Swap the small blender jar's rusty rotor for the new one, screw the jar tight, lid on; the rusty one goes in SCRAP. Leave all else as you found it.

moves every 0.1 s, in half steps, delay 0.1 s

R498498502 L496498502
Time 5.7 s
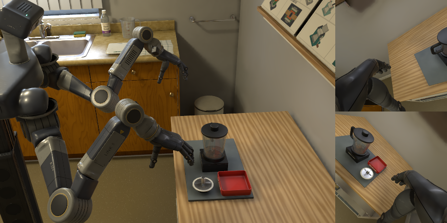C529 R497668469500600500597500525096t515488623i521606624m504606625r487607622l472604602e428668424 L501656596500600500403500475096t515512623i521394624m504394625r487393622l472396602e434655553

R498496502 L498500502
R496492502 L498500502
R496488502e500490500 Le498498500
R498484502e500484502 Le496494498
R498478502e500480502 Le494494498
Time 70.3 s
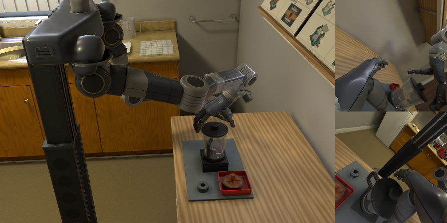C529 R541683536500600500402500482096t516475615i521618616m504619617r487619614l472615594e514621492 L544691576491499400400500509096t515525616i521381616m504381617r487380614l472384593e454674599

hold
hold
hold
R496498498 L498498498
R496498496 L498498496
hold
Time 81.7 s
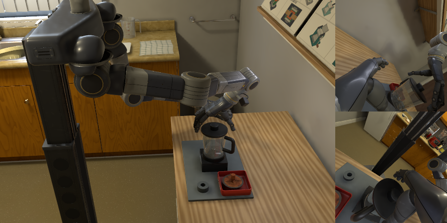C529 R540684536499600500400499501096t515478618i521615619m504614621r487614617l473609599e516614488 L544691576491499400400500509096t515525616i521381616m504381617r487380614l472384593e454674599

R498502498t500510503i500488503m500488501r500489502l500491505
R496502498t500514502i500493501m500488500r500489500l500496502
Rt500506502i500501500m500499501r500497500l500501499e500494504
R498502498500504498500t500518504i500496502m500497501
R498500498500518498500t500530504i500487503m500493501
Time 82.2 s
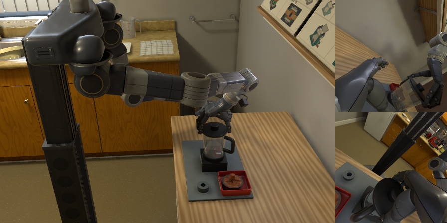C529 R540685536500600500400500502096t515489623i521606624m504602625r487600622l473596606e516614488 L544691576491499400400500509096t515525616i521381616m504381617r487380614l472384593e454674599

R496502498500538500500t501535504i499482504m500490501r500496501
R492502498500564500500t502536503i499480504m500486500r500495501l499502499
R492502500502586500500i499480505e489514410
R492504500502598500500e479512396
R492504502502602500500l499502499e469514394
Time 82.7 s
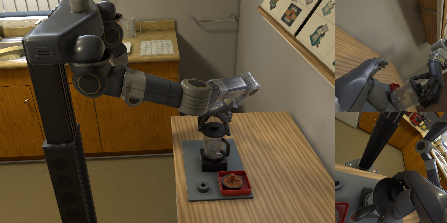C529 R540685536501600499416501554096t515491624i522606624m504602625r487599622l473596607e513616468 L544691576491499400400500509096t515525616i521381616m504381617r487380614l472384593e454674599

R494504504502604500500e463510400
R494504504502604500500
R494504504502594500500e468486432
R496504506502584500500e482456454
R496504506500572500500
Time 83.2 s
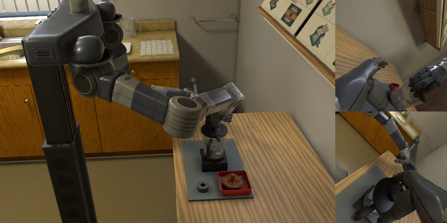C529 R539685536500600500493500600096t515491624i522606624m504602625r487599622l473595607e505612447 L544691575491500400400500509096t515525616i521381616m504381617r487380614l472384593e454674599

R496504504500552500500e504446496
R498504504502538500500t500535503i498479504r501497500
R498504504500534500500
R498504504500532500500e514442526
R498504504500532498500
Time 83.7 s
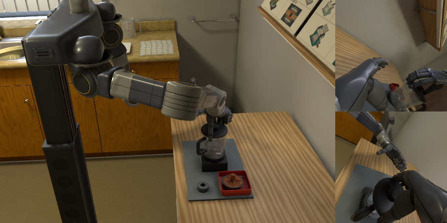C529 R539685537500600500536501593096t515490624i521604624m504601625r487598622l473595607e507596449 L544691575491500400400500509096t515525616i521381616m504381617r487380614l472384593e454674599

R498504502500532498500e516432546
R496504502500534500500
R496504504500536502500
R498504502500538500500e498550480
R500504502500540498500t503536504i499481504m501488501r501497500
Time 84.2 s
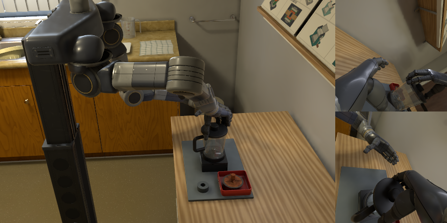C529 R539685537499600500563501577096t513490623i521604624m503601625r487599622l473595607e508593452 L544691576491499400400500509096t515525616i521381616m504381617r487380614l472384593e454673599

R500504502500540498500
R500504504500554500500e504560506
R502504504500580500500e514566532
R502504504498598500500e524564560
R504504502498604498500t504536504i498481504r500496501e527554584
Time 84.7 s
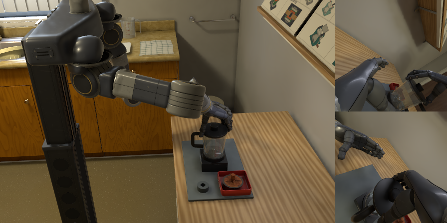C529 R540685538499600501595501531096t514489623i521604625m504601626r487599622l473596607e510609457 L544691575491500400400500509096t515525616i521381616m504381617r487380614l472384593e454674599

R504504502498596498500
R502504502498580498500
R500504500498562500500e510524560
R500504498498548500500
R500504500500540500500r501498500
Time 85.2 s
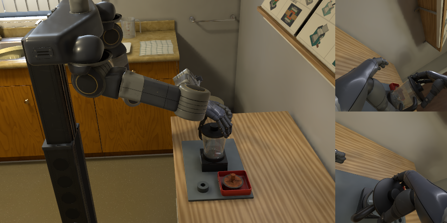C529 R540685538500600500592500462096t515489623i520605624m503601626r487598622l472596607e514617472 L544691576491499400400500509096t515525616i521381616m504381617r487380614l472384593e454674599

R500504500500538500500
R500504500498538500500
R500504500498538500500
R500504498500538500500e500510532
R500504498500538500500t508536504r501496501
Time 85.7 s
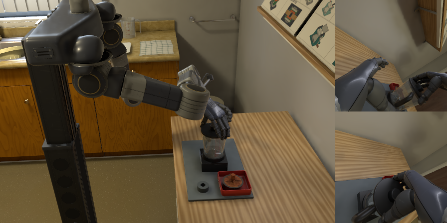C529 R541685538500600500571500430096t512490623i521605624m504601626r487599622l472596606e514621481 L544691576491499400400500509096t515525616i521381616m504381617r487380614l472384593e454674599

R500504498498540500500
R498504496498542500500t511536504i497481504
R498504496500540500500
R498504498500538500500t513536504m499487500r500496500
R498504498500530500500
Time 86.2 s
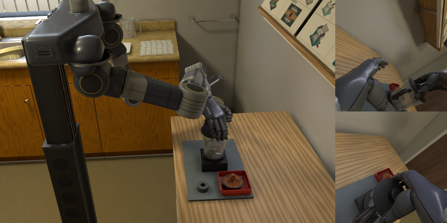C529 R542685538501600500544500410096t512490623i522605625m506602626r488600622l472597606e513624488 L544691576491499400400500509096t515525616i521381616m504381617r487380614l472384593e454674599

R494504496498518502500
Rt514535504i496481504m497486500r500494501e500498510
hold
hold
R494506498t506518504i497491503m499493501r500497500l500501500
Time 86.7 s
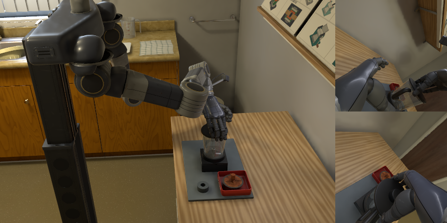C529 R542685538500600500538500407096t514490624i522605625m505602626r488601622l472597606e513624488 L544691576491499400400500509096t515525616i521381616m504381617r487380614l472384593e454674599

R496508498t498500500i500499500m502500500r500501500l500500501
Rt498499499i500501500m502502500r500502500l500501499
Rt498498498i500502499m501503500r500503500l500502499
R496502500t499497498i500503498m501504499r500505500l500504498
R496494500t500492496i499510495m500510496r500512496l499511494 L498496500
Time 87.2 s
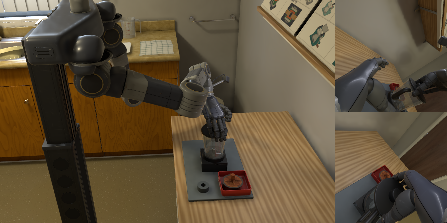C529 R542686537500600500535500406096t513487622i523607624m506604626r488603622l473596606e513624489 L544691576491499400400500509096t515525616i521381616m504381617r487380614l472384593e454674599

R496482498t504488494i498512492m499514492r500516492l499518488e506480500 L494490512
R496466498t502491495i499510493m498511493e512460498 L488484526
R498446498i500504497m498506496e514444496 L484478536
R498430498t504498499l500506495e514428496 L482474542
R498416498t504499500e512410498 L482470546
